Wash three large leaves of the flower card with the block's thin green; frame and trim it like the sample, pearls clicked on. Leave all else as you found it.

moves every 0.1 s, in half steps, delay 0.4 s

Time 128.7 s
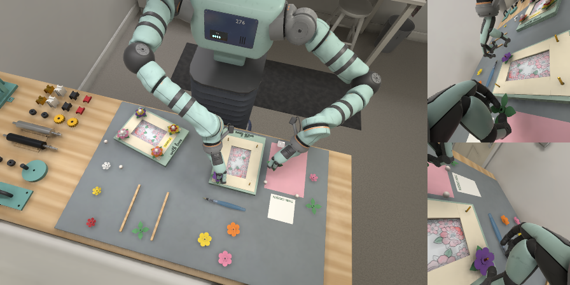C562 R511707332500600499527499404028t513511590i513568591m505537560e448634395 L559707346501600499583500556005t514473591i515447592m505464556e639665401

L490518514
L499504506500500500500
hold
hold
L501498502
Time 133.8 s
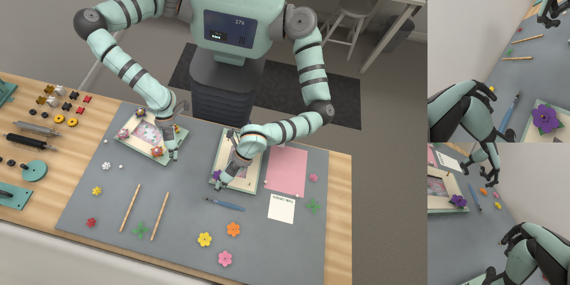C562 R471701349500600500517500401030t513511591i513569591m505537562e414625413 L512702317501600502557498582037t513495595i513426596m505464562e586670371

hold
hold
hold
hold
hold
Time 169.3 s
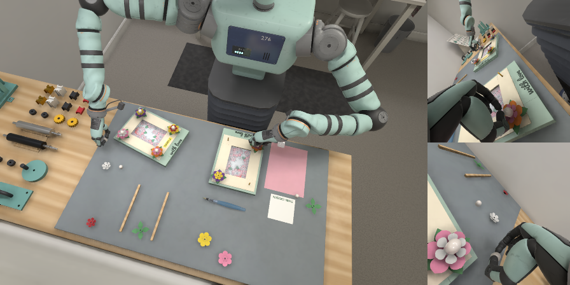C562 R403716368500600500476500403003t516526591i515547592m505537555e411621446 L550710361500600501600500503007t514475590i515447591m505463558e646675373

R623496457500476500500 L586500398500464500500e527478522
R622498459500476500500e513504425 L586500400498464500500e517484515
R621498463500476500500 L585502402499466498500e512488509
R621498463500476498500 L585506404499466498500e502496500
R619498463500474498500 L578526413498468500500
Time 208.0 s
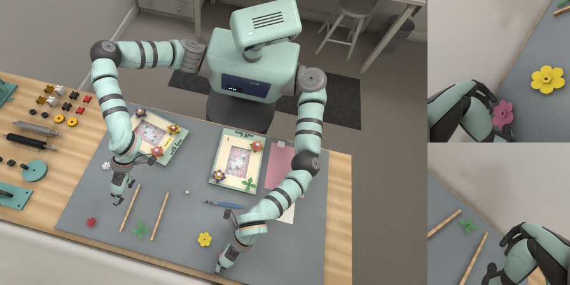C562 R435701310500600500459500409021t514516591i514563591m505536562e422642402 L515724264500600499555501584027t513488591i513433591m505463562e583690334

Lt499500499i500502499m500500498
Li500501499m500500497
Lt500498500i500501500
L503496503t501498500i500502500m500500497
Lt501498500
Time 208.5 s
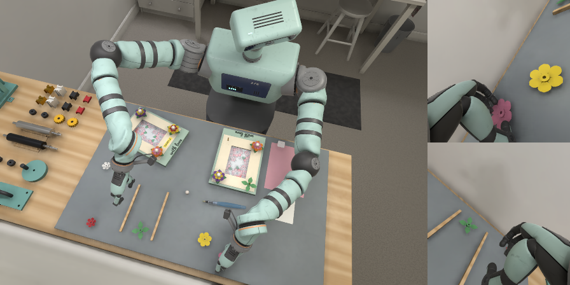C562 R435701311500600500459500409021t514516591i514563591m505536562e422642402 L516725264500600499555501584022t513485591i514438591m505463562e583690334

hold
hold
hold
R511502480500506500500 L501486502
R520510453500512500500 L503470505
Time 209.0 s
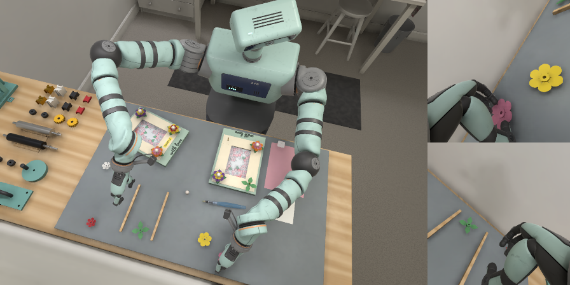C562 R435701311500600500459500409021t514516591i514563591m505536562e422642402 L516725264500600499555501584021t514485591i514438591m505463558e583690334

R530520429500518500500 L508450510502498500500
R535530414500524500500 L513436524502496500500
R534546418498524500500 L523434557500492500500
R529556433498518501500 L534444587500488500500e571498495
R518552461498510501500 L540464605500486500500
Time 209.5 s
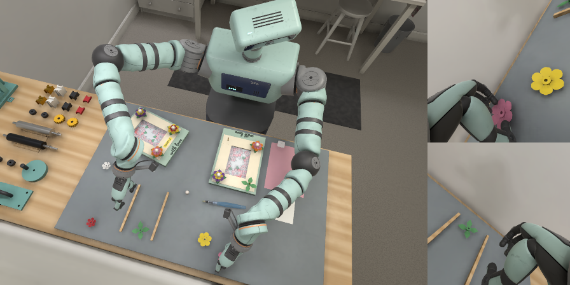C562 R438704303500600501454501411021t514516591i514563591m505536562e428643392 L516721264500600500554500584021t514485591i514438591m505463558e583688333

R507542487 L544480614502484499500
R502522500498502501500 L544490616504482499500i501503499m500500499
L542496613502482499500t500498499
R501498502498500500500 L543498611502484499500m500500498
L543500611504484499500i500504499
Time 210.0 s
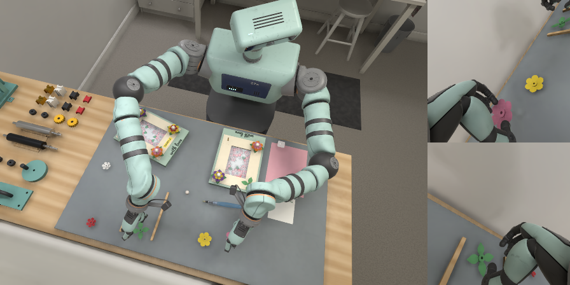C562 R445717286500600501440501420021t514516591i514563591m505536562e441654375 L524708284499600499546501589021t514485591i514438591m505463558e602687333

L540506605504484499500
L535512591502486499500
L525524560502492499500
L511528530504496499500
L503518513i501503499
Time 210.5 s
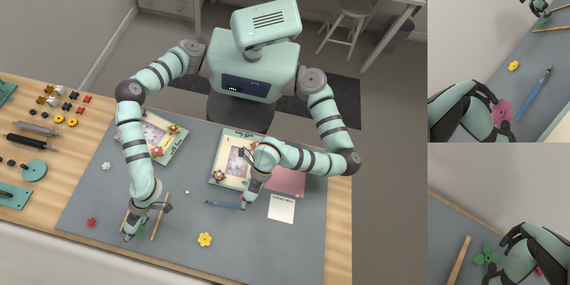C562 R445719286500600500440500420021t514516591i514563591m505536562e441654375 L536707314499600499531501595021t514484591i514438591m505463556e617681335

Lt499499499i500503499
Lm500500501
hold
Lt500499500
hold
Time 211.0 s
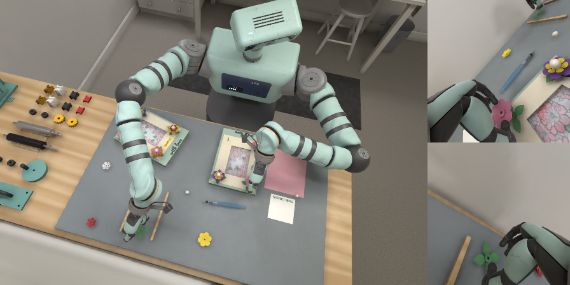C562 R445719285500600500440500420021t514516591i514563591m505536562e441654375 L540713325500600500525500597021t514484591i514438592m505463555e619681336

R500498502 L500498502
R499498504
R499496504 L499498504
hold
hold
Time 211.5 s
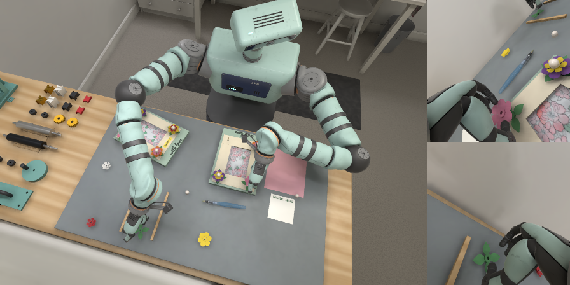C562 R445719286500600500440500420021t514516591i514563591m505536562e441654375 L540713325500600501525499597021t514485591i514438591m505463556e619681335

hold
R501510502t500506499i500495500 L498500500
R503524503500498500500 L496502499
R503524503i500495500 L498502500
R501516502i501495500 L500500500
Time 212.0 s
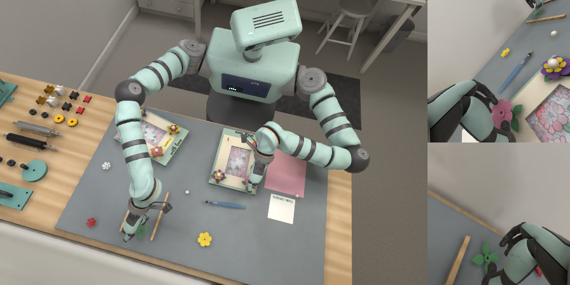C562 R444719286500600500440500420021t514516591i514563591m505536562e441654375 L540713325500600501525499597021t514485591i514438591m505463556e619681335

R501508502i500495500 L501502502
Rt501501500i501495500 L501504504
Rt501502500i501495500 L501504504
Rt501503500i501495500 L500504502
Rt500504500i500495500
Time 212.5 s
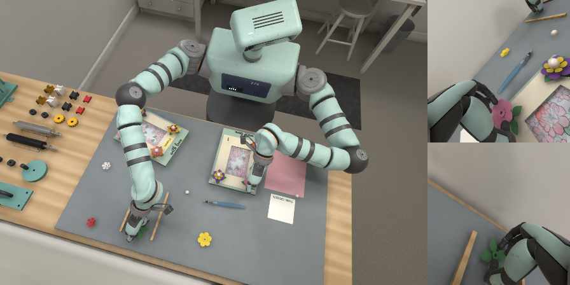C562 R445725285500600500440500420011t514522590i514555592m505536562e441657374 L539715325500600501525499597021t514485591i514438591m505463556e618682335

Rt500504500i500495500
Rt500499500i501495500 L501496502
Ri501494499
Ri501493499
Rt500503499i500497498
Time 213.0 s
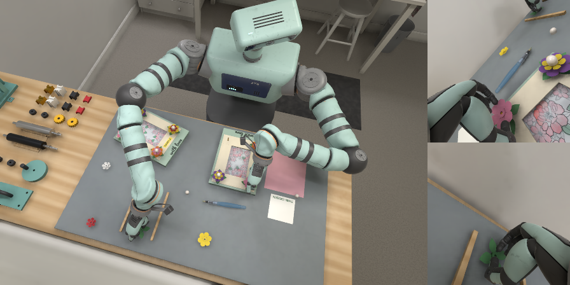C562 R445725285500600500440500420005t515525591i515550593m505536562e441657374 L539716325500600501525499597021t514485591i514438591m505463556e618683336

Rt500505499i500496497m501500498
Rt500505498m501500497
L500498502
Ri501495497m500500497 L500502502
L500508502
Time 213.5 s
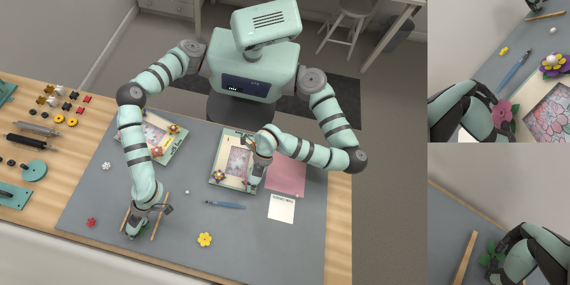C562 R445725285500600500440500420005t514524591i515548593m505536561e441657374 L539716325500600501525499597021t514485591i514438591m505463556e618683336

L500508502
Rm500500498 L500504502
L500500502
hold
hold
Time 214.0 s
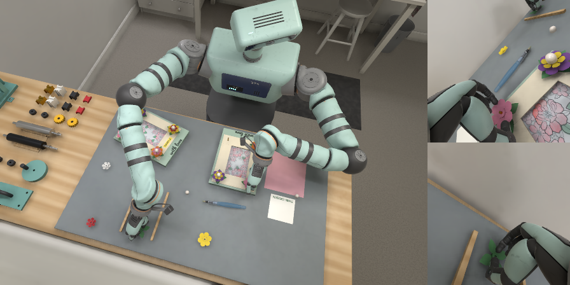C562 R445725285500600500440500420005t514525591i515548593m506536557e441657374 L539718325500600501525499597021t514485591i514438591m505463556e618684336

R500484502
R500466502
R501442504m500501499
R501426504
R501432502
R501448502 L501498502
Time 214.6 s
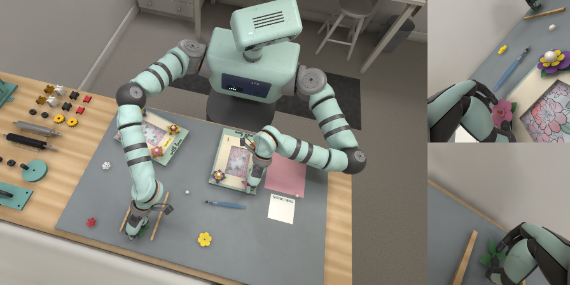C562 R445723285500600500440500420005t514525591i515548593m506536556e441656375 L539718325500600501525499597021t514485591i514438591m505463556e619685336

R500470502
R500488502
hold
hold
Lt500499500i500501500e496512501
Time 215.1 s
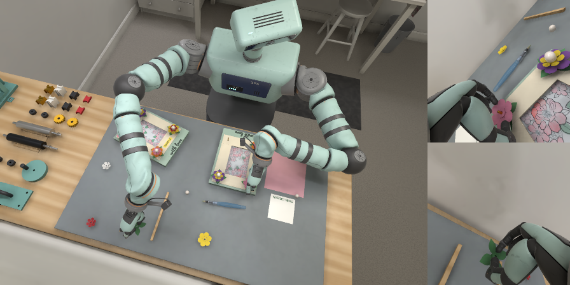C562 R445707285500600500440500420005t514525591i515548593m506537555e441649377 L539718325500600501525499597021t514485591i514438591m505463556e619685336

L500498502t499500500i500501500
Lt500501500i500499500
L501494504t500502500i500498500
L503470503t500503500i500497500
L508446500t499505500i499494500m500500502
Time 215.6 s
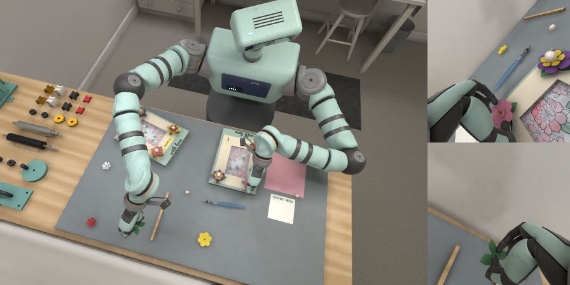C562 R445707285500600500440500420005t514525591i515548593m506537555e441649377 L539718325500600501525499597021t513485591i514438592m505463556e618686336

L536434494498504500500t499503500m500500504
L564436489498506500500m500500504
L566454489500506500500i500499500m500500503
L551474492m500500502e550502524
L526486494500502500500m500500502
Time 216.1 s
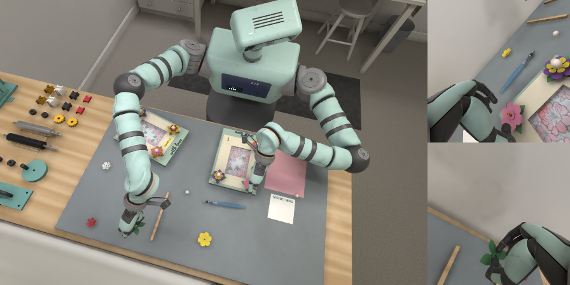C562 R444707285500600500440500420005t514525591i515548593m506537555e441649377 L543709324500600500526500596029t513489591i513433592m505463558e622679337

hold
hold
hold
R501470504
R501444504
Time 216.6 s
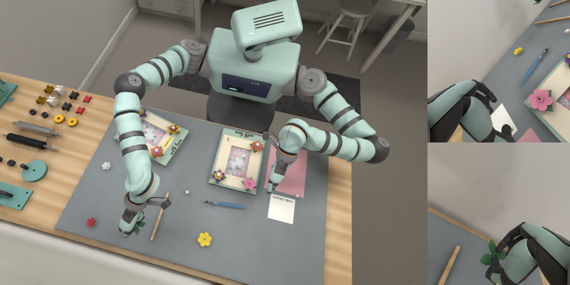C562 R445707285500600500440500420005t514525591i515548593m506537555e441649377 L554702321500600500530500595029t512489591i513432592m505463562e634676342

R501438504
R501446502
R500468502
hold
hold
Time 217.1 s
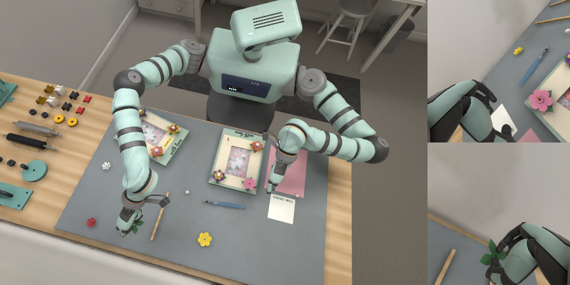C562 R445698286500600500440500420005t514525591i515548593m506537555e442645378 L554702322500600500530500596029t512489591i513432592m505463562e634676342

hold
R520500521500494500500 L483494486500508500500t501502500i500498500
R540500541500486500500 L461494464500516500500t500505504i500495504
R556502557500478500500 L442496443500522500500
R571506571500472500500 L425496426498528500500t500503503
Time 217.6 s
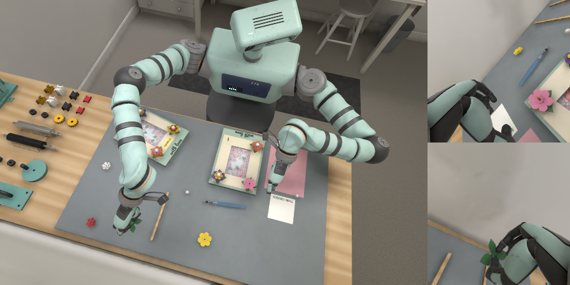C562 R445695285500600500440500420005t514525591i515548593m506537555e443644378 L554703321500600500530500596029t512489591i513432592m505463562e634676342

R583506582500468500500 L417496416498532500500
R586506585502466499500 L414496413498532501500
R588506585502464499500 L412498413498534501500
R590504586502464499500 L414498413498534501500
R588506587502466499500 L419496419498532501500
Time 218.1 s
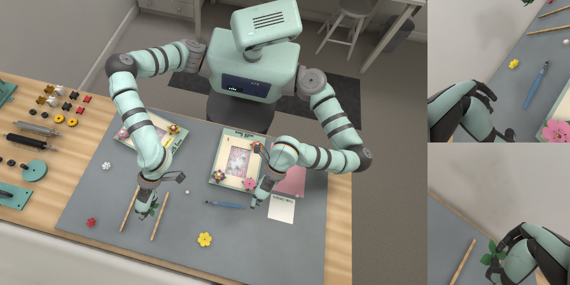C562 R461696301499600499459499409005t514525591i515548593m506537555e435637388 L537702304501600501550499586037t513494595i513427595m505463562e617684335

R588506585502466499500e502486509 L427496427498528501500
R590506586502466500500 L444496443495522503500
R590506586500466500500 L462496462495514503500
R590506586502466499500 L481496483496508501500
R589506583502466499500
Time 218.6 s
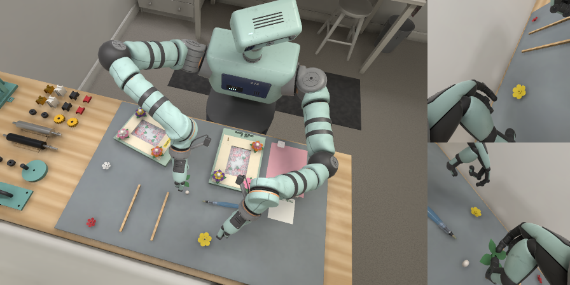C562 R485699324499600499491499400005t514525591i515548593m506537555e433633394 L514702281501600502574497567037t513494595i513427595m505463562e589684332

R582506578502468499500 L502496500498500501500
R574506569502472499500
R559504555500478500500
R541502541500484500500
R521500522502490499500
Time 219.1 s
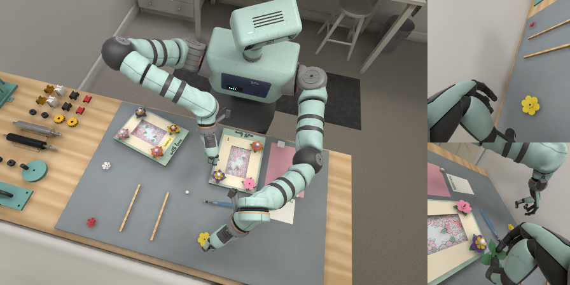C562 R509701346499600499522500403005t514525591i515548593m506537555e438630392 L509702275501600500579499562037t513494595i513427595m505463562e581681333

R508498508
hold
hold
hold
hold
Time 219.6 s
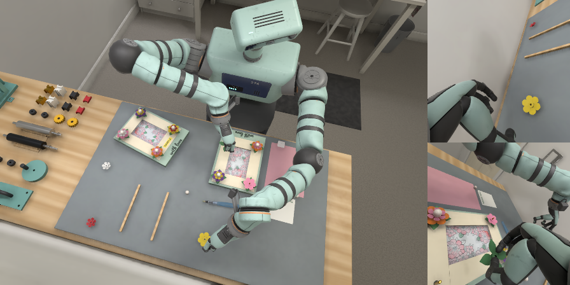C562 R518702355499600500535500406005t514525591i515548593m506537555e442629388 L509702275500600500579500562037t513494595i513427595m505463562e581682333

L501496504
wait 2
R500496502 L503494505
R501484504498500500500e494502499 L503480505e488494507
R503466505e490500500 L503462505e480476516
R501458504e488496499 L501454506e478460521
R499464504e488500497 L501464506e475460525
R500480500e489508493 L501484502e476476521
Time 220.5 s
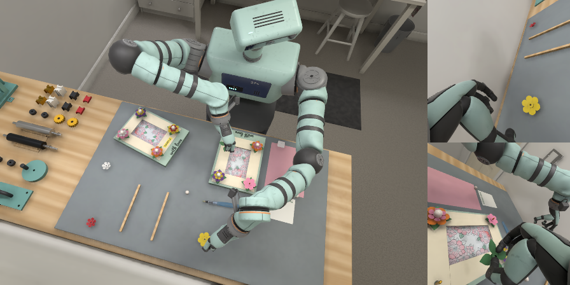C562 R518702355500600500535500406005t514525591i515548593m506537555e442629389 L509701275500600500579500562037t513494595i513427595m505463562e581681333

R500496498e492518490 L500502500e481496512
hold
hold
hold
hold
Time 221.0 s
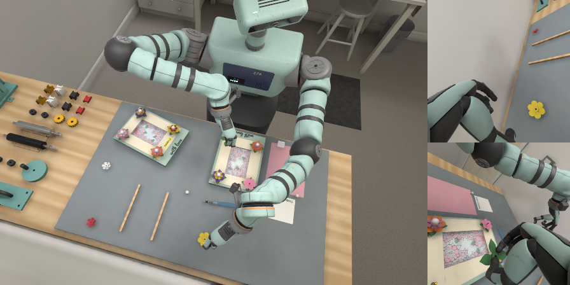C562 R518694356500600499535500406005t514525591i515548593m506537555e439629388 L509693276500600500579500562037t513494595i513427595m505463562e576674338

L503494505 B500497500
B499488499
R498498501 B498477498
B499475498
B499483499
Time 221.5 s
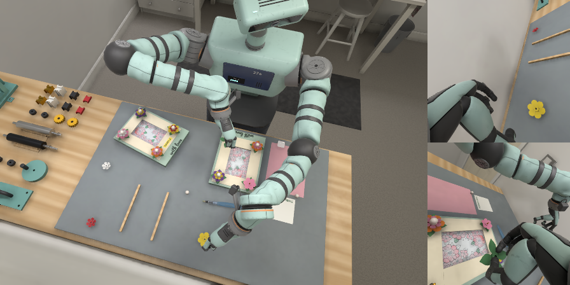C562 R518694355500600500535500406005t514525591i515548593m506537555e438630388 L509694275500600500579500562037t513494595i513427595m505463562e575675338

hold
hold
hold
hold
hold
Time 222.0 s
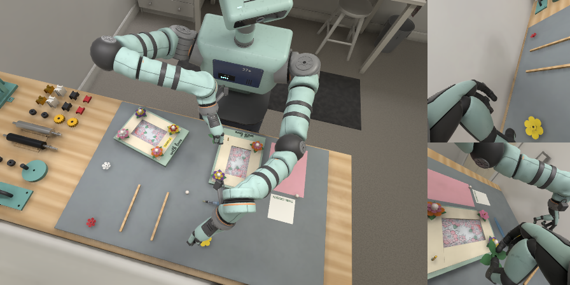C562 R506694359501600499534499406005t514525591i515548593m506537555e429630392 L496694279501600500579499561037t513494595i513427595m505463562e566674341

hold
L499496506
hold
hold
R505500503 L503502503
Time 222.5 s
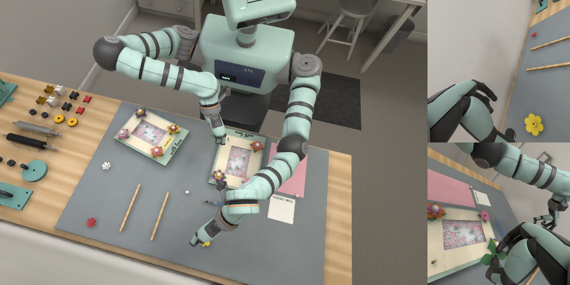C562 R509694358500600500534500406005t514525591i515548593m506537555e430630392 L499694278500600500579500561037t513494595i513427595m505463562e566674341

R518514519500494500500 L501524502
R535534535500486500500 L501554502
R553554546500480500500 L504580501
R559568552500478500500 L506596499
R544562540502484500500 L504580501
